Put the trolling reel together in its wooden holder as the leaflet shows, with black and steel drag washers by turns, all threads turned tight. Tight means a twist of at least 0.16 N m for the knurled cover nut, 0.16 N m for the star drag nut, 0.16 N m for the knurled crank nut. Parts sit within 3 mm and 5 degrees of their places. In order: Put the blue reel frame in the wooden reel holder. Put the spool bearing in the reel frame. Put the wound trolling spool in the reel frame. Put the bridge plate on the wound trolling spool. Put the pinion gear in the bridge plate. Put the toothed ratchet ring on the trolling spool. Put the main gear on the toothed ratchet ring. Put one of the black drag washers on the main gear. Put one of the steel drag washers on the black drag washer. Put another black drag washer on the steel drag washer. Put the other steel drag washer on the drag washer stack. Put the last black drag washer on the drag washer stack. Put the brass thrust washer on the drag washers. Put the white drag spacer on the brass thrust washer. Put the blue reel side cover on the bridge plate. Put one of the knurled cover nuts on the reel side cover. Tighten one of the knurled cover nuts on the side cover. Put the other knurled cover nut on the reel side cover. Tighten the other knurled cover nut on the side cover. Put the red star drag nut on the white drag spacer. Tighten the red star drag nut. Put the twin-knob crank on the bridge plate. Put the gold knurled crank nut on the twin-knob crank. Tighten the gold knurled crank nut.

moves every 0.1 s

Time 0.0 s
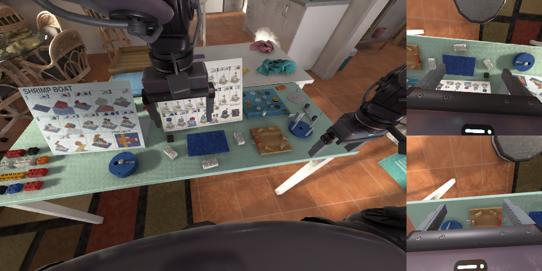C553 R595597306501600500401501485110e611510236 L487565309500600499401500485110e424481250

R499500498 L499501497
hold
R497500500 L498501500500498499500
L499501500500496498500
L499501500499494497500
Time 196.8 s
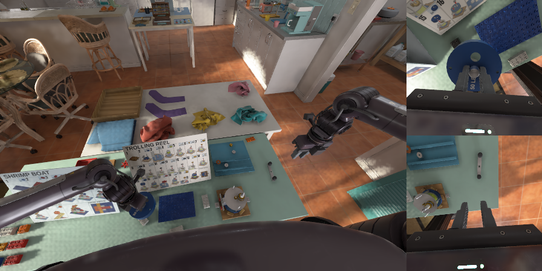C553 R599636325499600500599501512024e628551260 L434671286499600500587501450019e376576245

L536490514500535499500e518509538
L526492510500526499500e514498533
L513495505500514500500e508496521
hold
L499499498
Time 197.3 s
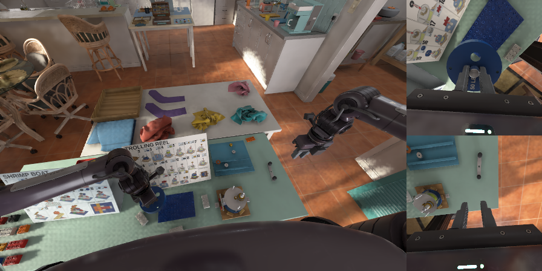C553 R599636325499600500599501512024e628551259 L443668290499600500566500425019e381577258

hold
L499499499500500500500
R500499499 B498494500
B494484501
B490472502
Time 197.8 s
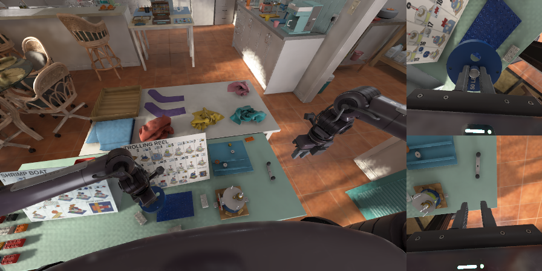C553 R600635325500600500599500512024e629551259 L445668290500600500566500425019e382577258

B487462502
B484455502
B482450502
B481448502
B482448502
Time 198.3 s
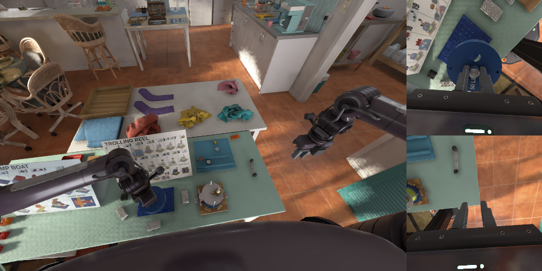C553 R599635325499600501599501512024e624551260 L443667290499600500566500425019e378577259

B483452502
B485458502
B487465502
B491475502
B495486501
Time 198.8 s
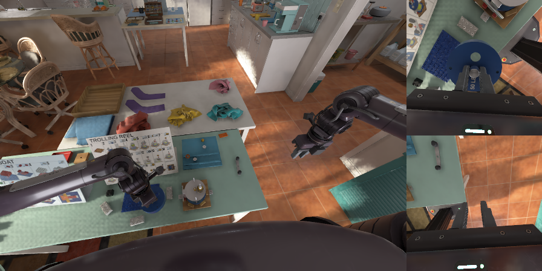C553 R598636326499600501599501512024e625551260 L442667291499600500566501425019e378577258

hold
hold
L498500499
hold
hold
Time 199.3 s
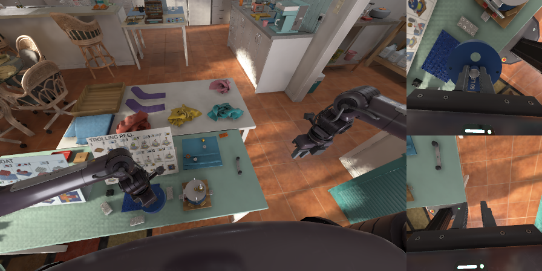C553 R600635325499600500599501512024e629551259 L444668290500600500566500425019e382577258

hold
hold
hold
hold
L507496502500504500500e505497512
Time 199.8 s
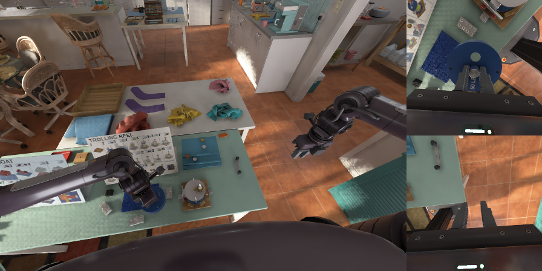C553 R599635325499600500599501512024e628551259 L444667291499600500565500424019e381577258

L518491506500509500500e511494524
L530484511500513500500e520487538
L539478515500517500500e528478548
L543475517500520500500e535472550
L543475516500520500500e539467546
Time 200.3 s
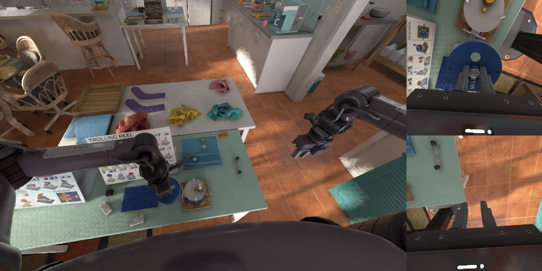C553 R599635325499600500599501512024e628551259 L463657298499600500540500408019e393568279

L539480514500518499500e539468537
L534488512500516499500e538472529
L524501509500514499500e532482520
L515512506501511500500e522496512
L507513503501506500500
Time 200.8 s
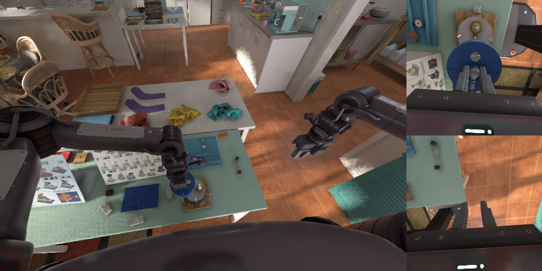C553 R599635325499600501599501512024e628551259 L477657304499600500515500401019e411556293

L501510499500502499500
hold
L499501499
hold
hold
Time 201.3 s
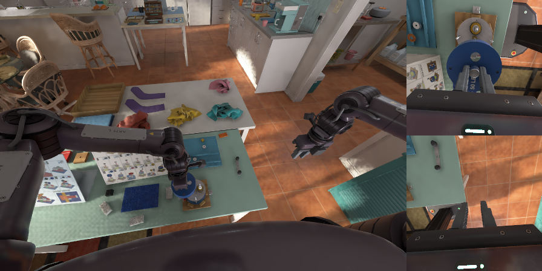C553 R599635325499600501599501512024e628551259 L478659304500600500514500401019e412558293

L511500501500501501500
L522502503500502501500
L527504504500502500500
L524508503501502500500
L513518502
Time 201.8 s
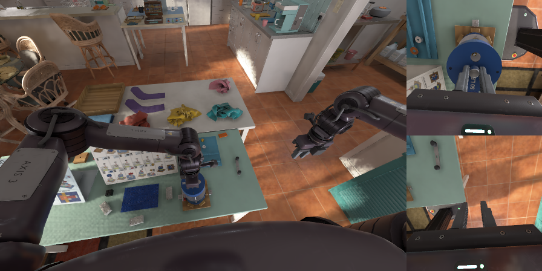C553 R599635325499600500599501512024e627551259 L489662306499600500511500401019e422561297

L503527500
L498529499500500499500
L498527498
L499519498
L499511499
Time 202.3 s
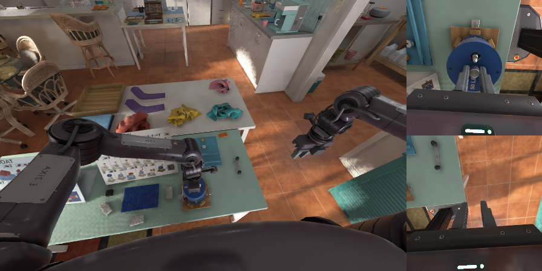C553 R599635325499600501599501512024e628551259 L489676307500600500511500401019e426569296

L500505499
R500499498 L499503499
L499501499
hold
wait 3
L499498498
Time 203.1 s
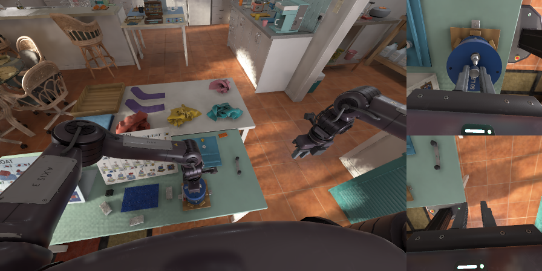C553 R599635325499600500599501512024e628551259 L489678307500600500511500401019e427570296

hold
L498499499
hold
hold
L499501499
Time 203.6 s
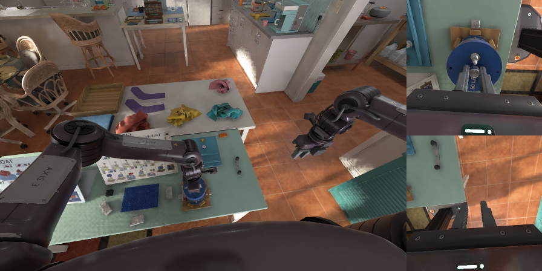C553 R599635325499600500599501512024e628551259 L489678307500600500511500401019e426570296

L500504499500499500500
L500505498
L499505498
hold
L499503498
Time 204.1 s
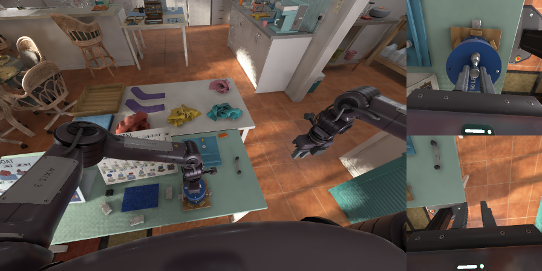C553 R599635325499600501599501512024e628551259 L489679307499600501511501401019e427571296

hold
hold
L499494498
L499485498
L499479499
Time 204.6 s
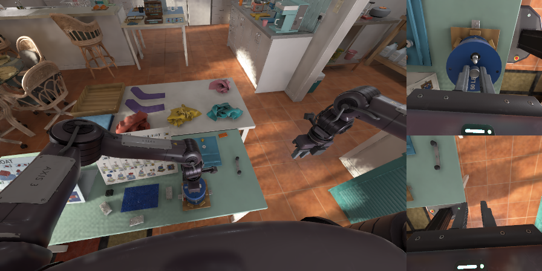C553 R599635325499600500599501512024e628551259 L489675306500600500511500401019e426569296

L499477498
L500477498
L499477499
L499477499
L497479499
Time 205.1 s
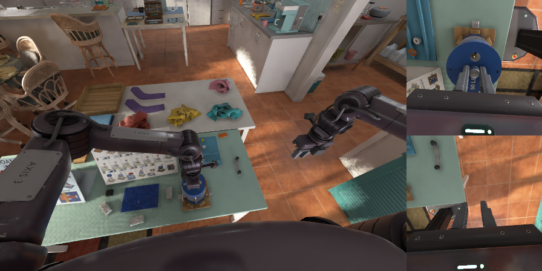C553 R599635325499600501599501512024e628551259 L489663306500600500511500401019e423563297

L488485497499500500500
L477490496498501499500
L473493495497501499500
L475495496497501499500
L485497497
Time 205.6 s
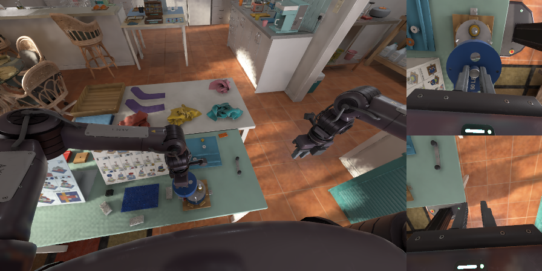C553 R599635325499600501599501512024e628551259 L478659305501600496510496401019e413559294

hold
hold
hold
L511500500
L521502502501499500500
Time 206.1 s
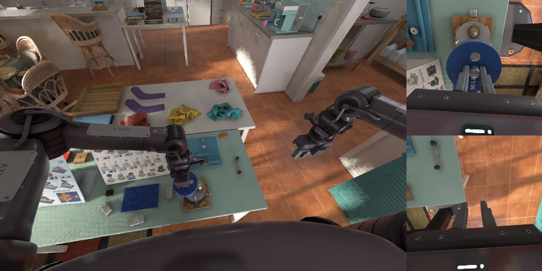C553 R599635325499600500599501512024e628551259 L481659305501600496510496401019e414559294

L525505502502499500500
L523508502502499500500
L514518501
L503528499
L498530499
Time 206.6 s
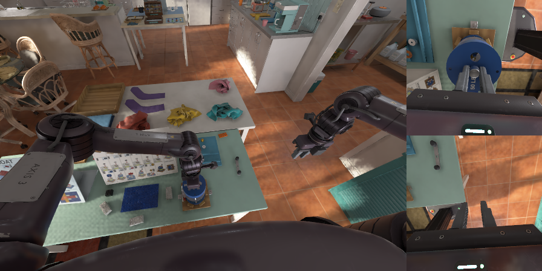C553 R599635325499600500599501512024e627551259 L489670306500600498511498401019e423565296

L498526499
L498518499
L499511498
L500506499
L500503499
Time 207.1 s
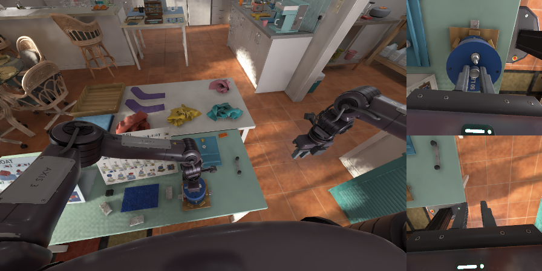C553 R599635325499600501599501512024e628551259 L489678307501600498511498401019e425570296

hold
hold
hold
L499501499500499500500
L499503499
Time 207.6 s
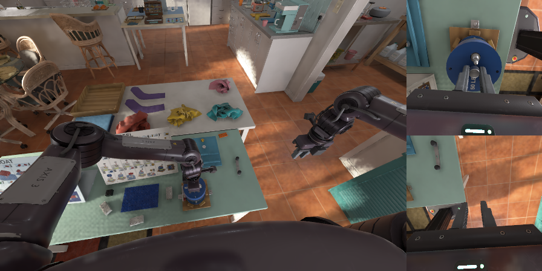C553 R599635325499600500599501512024e628551259 L489678307501600498512498401019e426571296

L499505498
L499505499
hold
hold
hold
L499503498
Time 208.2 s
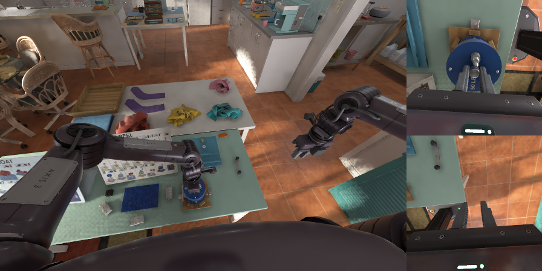C553 R599635325499600500599501512024e628551259 L489680307501600498512498401019e426572295

L499506498500501500512
L499505499
L499501499
hold
hold
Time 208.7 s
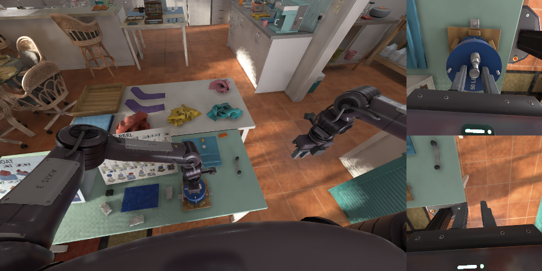C553 R599635325499600501599501512024e628551259 L489682307501600498512498401031e427573295

hold
hold
hold
R491506498500500500510 L500491499
R483515497 L500481499
R473525496 L499472499
